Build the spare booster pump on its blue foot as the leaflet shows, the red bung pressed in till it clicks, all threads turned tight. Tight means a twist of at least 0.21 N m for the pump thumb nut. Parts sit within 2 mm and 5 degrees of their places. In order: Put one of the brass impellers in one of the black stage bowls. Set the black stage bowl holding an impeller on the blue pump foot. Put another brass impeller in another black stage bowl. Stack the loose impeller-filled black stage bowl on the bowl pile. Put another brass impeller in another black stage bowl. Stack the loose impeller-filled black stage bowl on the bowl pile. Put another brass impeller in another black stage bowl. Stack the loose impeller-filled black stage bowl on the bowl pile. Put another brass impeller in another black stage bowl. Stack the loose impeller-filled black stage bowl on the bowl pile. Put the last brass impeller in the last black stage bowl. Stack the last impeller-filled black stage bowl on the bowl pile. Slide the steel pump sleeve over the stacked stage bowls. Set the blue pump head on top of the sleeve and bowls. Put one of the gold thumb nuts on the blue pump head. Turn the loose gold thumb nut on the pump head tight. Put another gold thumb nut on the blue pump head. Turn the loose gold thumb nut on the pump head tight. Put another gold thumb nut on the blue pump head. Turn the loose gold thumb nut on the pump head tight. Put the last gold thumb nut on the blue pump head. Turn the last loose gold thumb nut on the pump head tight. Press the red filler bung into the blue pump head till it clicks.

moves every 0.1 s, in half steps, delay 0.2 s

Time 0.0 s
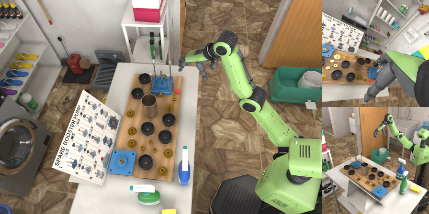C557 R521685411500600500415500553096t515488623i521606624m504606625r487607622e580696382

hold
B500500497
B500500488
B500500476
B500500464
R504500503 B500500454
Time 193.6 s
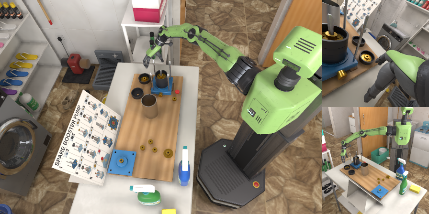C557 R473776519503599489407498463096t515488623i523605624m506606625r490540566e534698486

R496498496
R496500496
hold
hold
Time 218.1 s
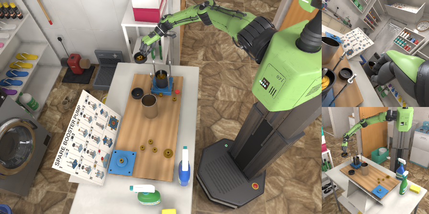C557 R461737500462591482425459448002t515538623i523555625m506556625r490542556e545667489

R501484497
hold
R498498501
hold
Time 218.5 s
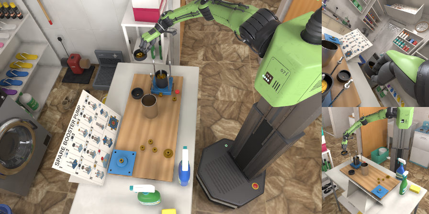C557 R461732500462591482425458448002t515538623i523555625m506556625r490542556e546661489

hold
R495492485500496500500
R488486468498492501500
R481480449498486501500
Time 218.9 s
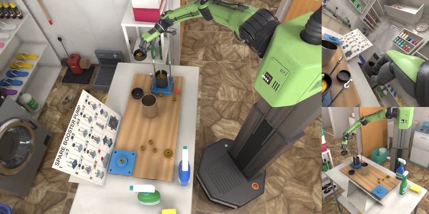C557 R461732500462591482425459448002t515538623i523555625m506556625r490542556e546661489

R478478435498482501500
R478472421498478501500
R482470411499474503500
R486470415499476503500t500509497r499501500
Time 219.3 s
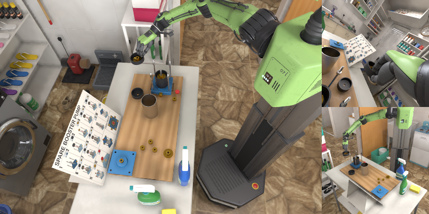C557 R457728488464590477432458440002t515538623i523555625m506556625r490542556e544658489

R492476428498480501500
R498482447498486501500
R500488464498490501500
R500492482
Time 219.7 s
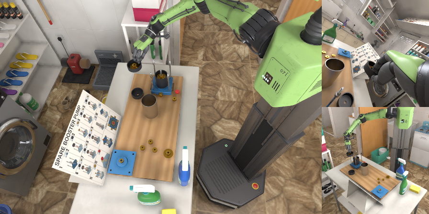C557 R454723470467590471443457430002t515538623i523555625m506556625r489543556e541652490

hold
hold
B500500499
B500500491
B500500476
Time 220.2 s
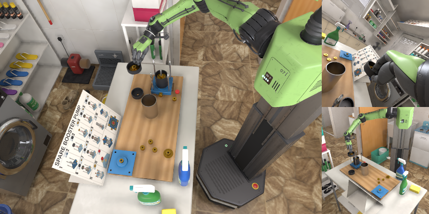C557 R454721467468590470445456429002t515538623i523555625m506556625r489543556e540651489

B500500458
R504498504 B500500445
B500500436
R504500503 B500500432
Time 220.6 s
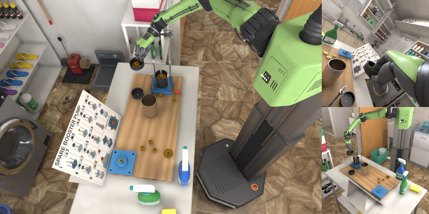C557 R462721480466590473439456434002t515538623i523555625m506556625r489543556e552651496

B500500433
B500500440
Ri500496499m499494497 B500500450
B500500464
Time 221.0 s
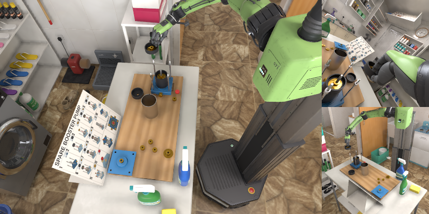C557 R482722505461590479428456446002t515538623i523555625m506556625r489543556e570651504

R496498497 B500500481
R496498496
hold
hold
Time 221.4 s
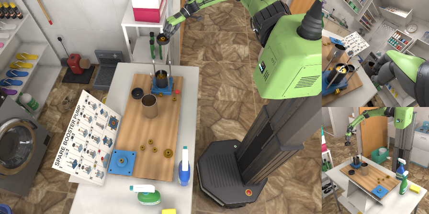C557 R496722519459590483423456454002t515538623i524555625m506555625r489543556e584651507

hold
R502498499
hold
hold
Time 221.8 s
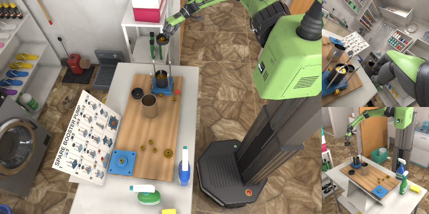C557 R496721518459590483423456454002t515538623i524555625m506555625r489543556e584651507

R498500496
R496508488500502500500
R495518478500504500500
R493530459500506500500
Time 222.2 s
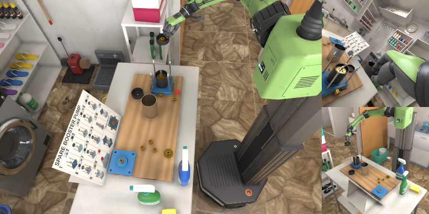C557 R495722518459590483423456454002t515538623i524555625m506555625r489543556e583651507

R490540440500508500500
R487544421500512500500
R487542408500514500500
R490534400501514502500
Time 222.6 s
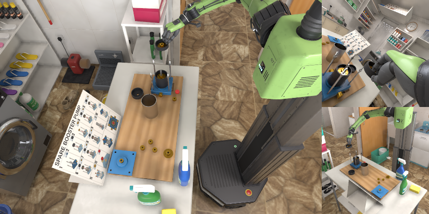C557 R494728510459590485421456457002t515538623i524555625m506555625r489543556e586654507

R492526401501514502500
R499526418500518500500
R501530441500522500500
R502528465498520501500i499495498m500495498
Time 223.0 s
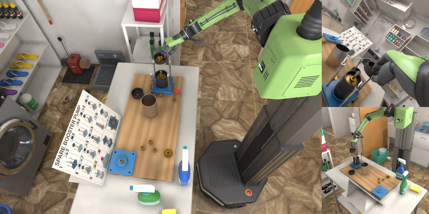C557 R492736489457590490417456466002t515538623i524555625m506555625r489543556e592663504

R502524481498516501500
R500516491500510500500
R498508496500506500500
R498502496
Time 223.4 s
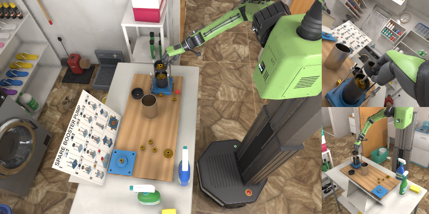C557 R492742481456590496412456480002t515538623i524555625m506556625r489543556e598675498

R499500498
hold
R500500500
hold
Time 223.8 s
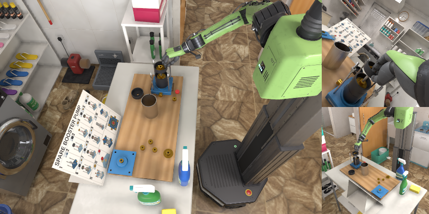C557 R492743480456590497412456481002t515538623i524555625m506556625r489543556e598676497

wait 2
R500504500500498504500
R500510500501496506500
R501514502502496508500
R501514502501498506500
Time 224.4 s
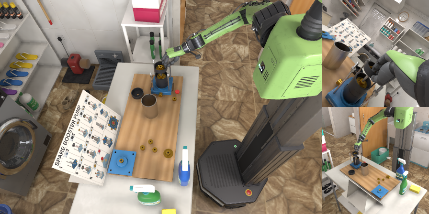C557 R492743480455589497413456480002t515538623i524555625m506556625r489543556e598677497

R502514499
R500512496501504502500
R500514496
R499512498500504500500
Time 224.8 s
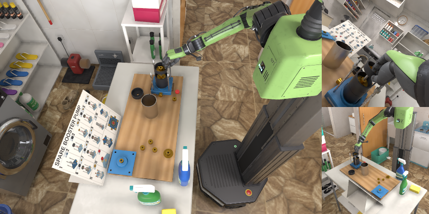C557 R492747481452588497415452479002t515538623i524555625m506556625r489543556e599682493

R499510498500504500500
R499506498
hold
R500500500
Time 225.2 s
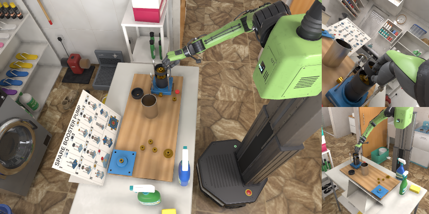C557 R492749480451587498414452481002t515538623i524555625m506556625r489543556e600685491

hold
hold
hold
hold
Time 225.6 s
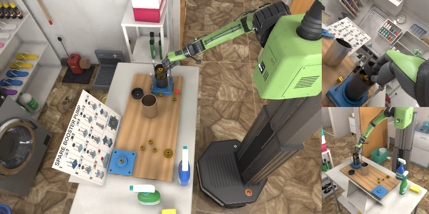C557 R492750480451587499414452481002t515538623i524555625m506556625r489543556e600685491

R499500498
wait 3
R499508498499506498500
R500516496499510498500
R499522494501510497500
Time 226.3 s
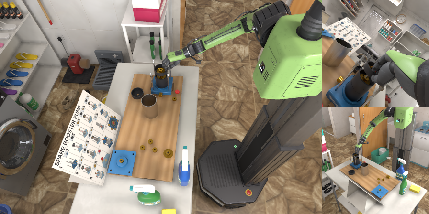C557 R492750480452587499414452482002t515538623i524555625m506556625r489543556e600685491

R499522494501510497500
R498520496499508498500
R498518496500506500500
R499512498
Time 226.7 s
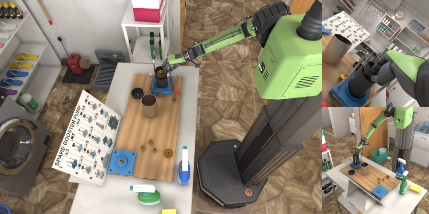C557 R492755479454589502412454489002t515538623i524555625m506555625r489543556e601690487

R499506498500502500500
hold
hold
hold
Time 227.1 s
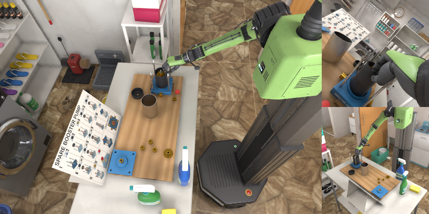C557 R492757479454589503411454491002t515538623i524555625m506555625r489543556e601693484

R500500500t501504499i499497499m500497498
Rt500501500i500499500m500499500
Rt500499500i500502500m500502500
Rt500497500i500503500m500503500
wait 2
Ri500502500m500503500r500499502
Ri500502500m500502500r500499505
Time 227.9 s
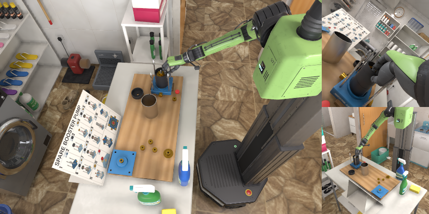C557 R492757479454589503412454491008t515535624i524558625m506559625r489543556e601693484

Rt500499501i500502500
Rr501499505
Rt500499501i500501500r501499505
hold
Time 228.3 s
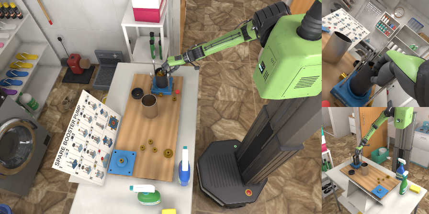C557 R492757479454589503412454491012t515534624i524560625m506561625r489542561e601693484

Rr500499503
R500490500500498500500
R500472500500494500500
R501460502500490500500
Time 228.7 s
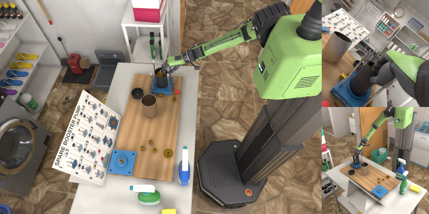C557 R492756479454589503412454490012t514533625i524560625m506561625r490540566e601692484

R501456502500488500500
R500464500500490500500
R499478498500494500500
R502492499
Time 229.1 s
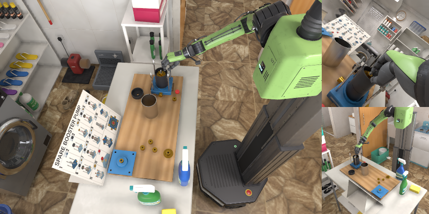C557 R492749479454589500413454484012t514533625i524560625m506561625r490540566e600686490

hold
R500498500
R500498500500500500500
hold
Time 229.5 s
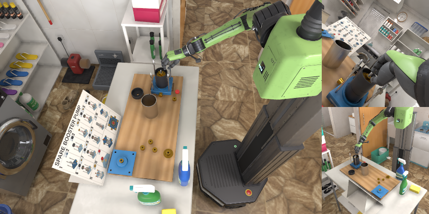C557 R492747479454589499413455483012t515533625i524560625m506561625r490540566e600682493

Rt500498500i500503501
Rt500489502i499514503m499493494
Rt500473502i498529503m499482476
Rt501462499i496536499m500483460
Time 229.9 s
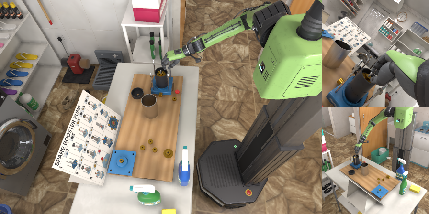C557 R492747479454589499413455483014t514532625i524562626m506560625r490540566e600682493

Rt501465496i493531495m501492460
Rm501499476
Ri496508498
Rm500500495
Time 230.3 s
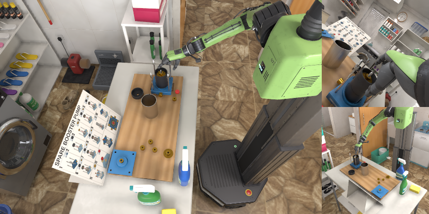C557 R492747479454589499413455483068t515491624i517604624m506543579r490540566e600682493

Rt500499500i499500500
hold
hold
hold
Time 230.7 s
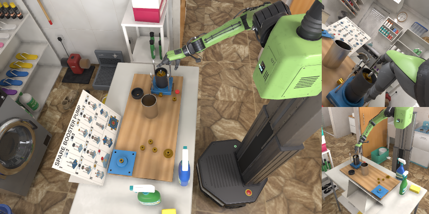C557 R492747479454589499413455483072t515487623i515604624m506543574r490540566e600682493

R497498499t500501500i500499500
R487490493504498504500t500509501i500491501
R473478487508498507500t500512502i500488501
R455460478513498512500t500516501i500491500
R443446471517498516500t500513500
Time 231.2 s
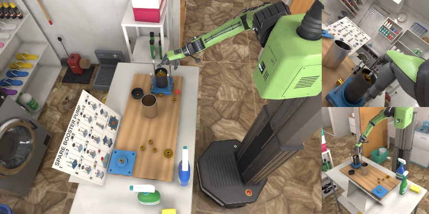C557 R491746479453588500413454481066t515490623i515599626m506543574r490540566e599683493

R442440469517498516500t500511500i500494499
R445442472517498516500t500512500i500491500
R458454479513498513500t500512500i500490499
R473468487509500509500t500510500i500490500
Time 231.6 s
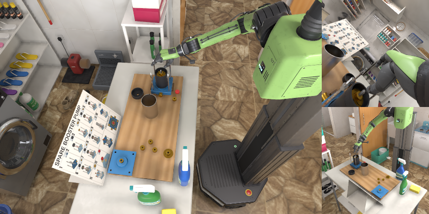C557 R478734473443582509419447474042t515508624i515587626m506543574r490540566e593688489

R487482493504500504500t500509500i500489500
Rt500501500i500496500
Ri500498500
Rt500500499i500497500
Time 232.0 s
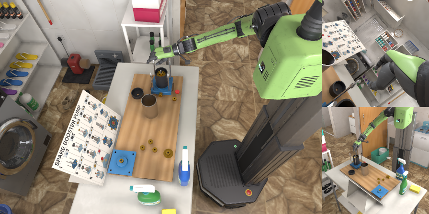C557 R473728471439578514422444470023t515521625i516574626m506543574r490540566e591690488

Rt500506499i500492499m500500499r500500499
Rt500502500i500498500m500501500r500500501
Rt500506500i500494499m500501499r500500499 B500500508
Rt499500500i499502500m500500501r500500501 B500500522
R499500498m500500501 B500500539
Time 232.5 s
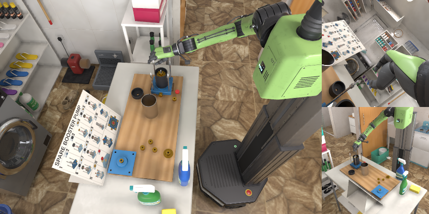C557 R473728471439578514423444470018t515523624i516569625m506543574r490540565e591690488

R498500496t500498500 B500500552
B500500563
R500500496 B500500569
B500500571
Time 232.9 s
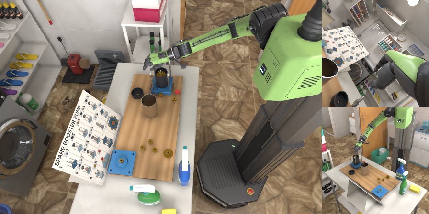C557 R465728456438578507426444463018t515523624i515570625m506543574r490540566e581690486

B500500567
R500498500 B500500560
B500500549
B500500534
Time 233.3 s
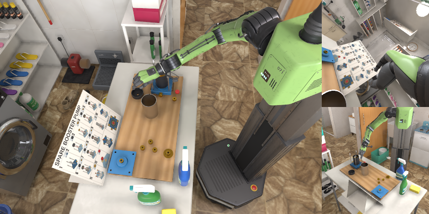C557 R453728425437578495435444448019t515523624i515570625m506544574r490540566e561690477

R501500502 B500500517
R502500504
hold
hold
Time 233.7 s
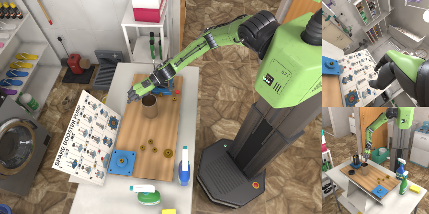C557 R449728407438578488441444441019t515523624i515570625m506544574r490540566e551690471

R500500500
hold
hold
hold
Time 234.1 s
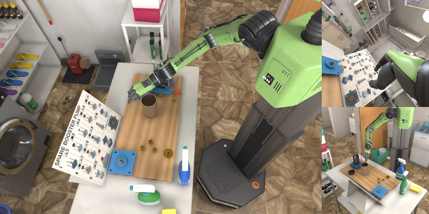C557 R450728408438578488441444442019t515523624i515570625m506544574r490540566e551690472

R504514500501504497500
R507532496501510493500
R513554491501514488500
R520572483502518486500
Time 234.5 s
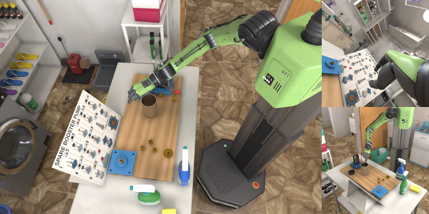C557 R450730408439579489439445443019t515523624i515570625m506544574r490540566e552692470

R529580474502518481500
R536582466503516479500
R542578459502512477500
R545572452502510477500
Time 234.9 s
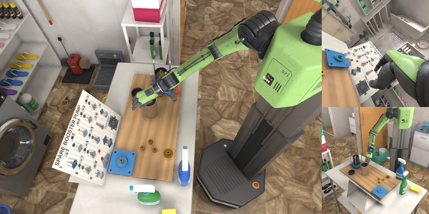C557 R454743405447585496428452450019t515523624i515570625m506544574r490540566e557702460

R549566446502508477500
R551562441499506476500
R552556435499504476500
R552550431500500478500
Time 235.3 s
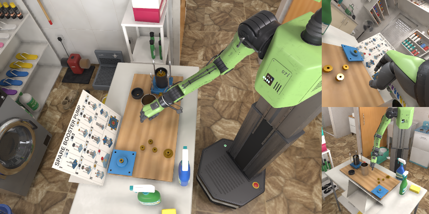C557 R464759396462592501417466455019t515523624i515570625m506544574r490540566e564712445

R553544428500498478500
R556540425497498477500
R556532425496496479500
R552526426497494481500
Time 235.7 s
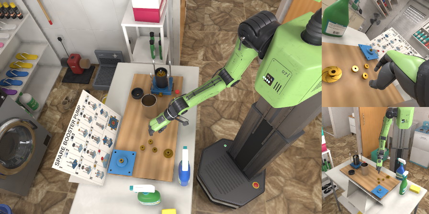C557 R477772380480598501412483456019t515523624i515570625m506544574r490540566e571717426

R543518438498494483500
R532510452498496487500
R521506471498498492500
R511502486
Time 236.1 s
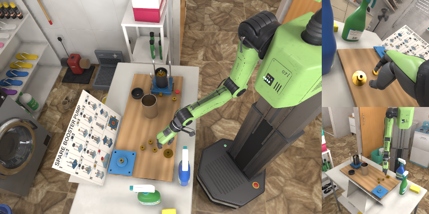C557 R488777366493600499412494453019t515523624i515570625m506544574r490540566e574719415

R504500494
hold
R501500497500500500500
hold
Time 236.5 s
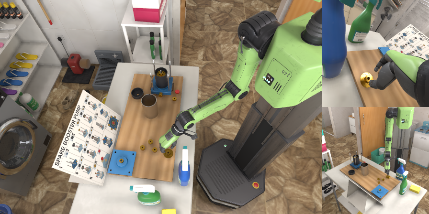C557 R490778363496600498412495452019t515523624i515570625m506544574r490540566e575719413

hold
hold
R500518500
R499534498
R499540498
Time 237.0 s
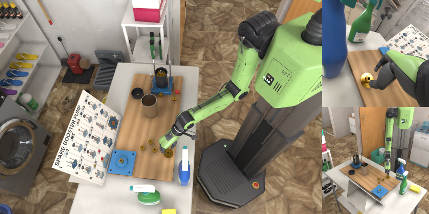C557 R490778363496600498412495452019t515523624i515570625m506544574r490540566e575719413

R499536498
R500526500
R500514500
hold
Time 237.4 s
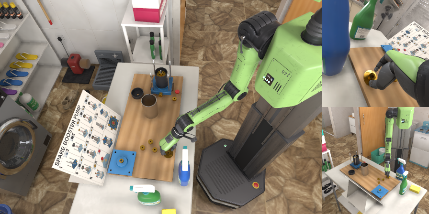C557 R490785362496600498412496452019t515523624i515570625m506544574r490540566e573719412

hold
Rt500504500i500497500
Rt500507500i500492500
Rt500504499i500496499m500500499r500500499
Rt500501500i500498500m500500499
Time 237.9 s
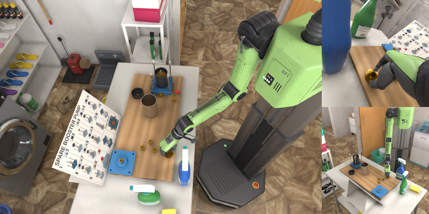C557 R490787362496600498412495452019t515523624i515570625m506544574r490540566e573719412

Ri500499500
Rt500504499i500495499
Rt500509499i501490498m500500497r500500497
Rt501510498i502490497
Rm500500497r500500497
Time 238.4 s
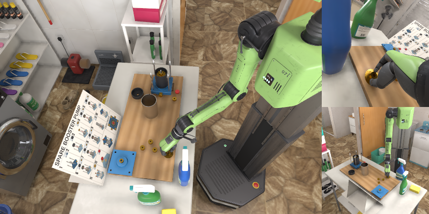C557 R490787362496600498412495452012t515527624i515565625m506544574r490540566e573719412

Rt501509498i501491498m500500497r500500497
Rm500500497
Rm500500497r500500497
Rt501510497i502490497m500500497r500501497
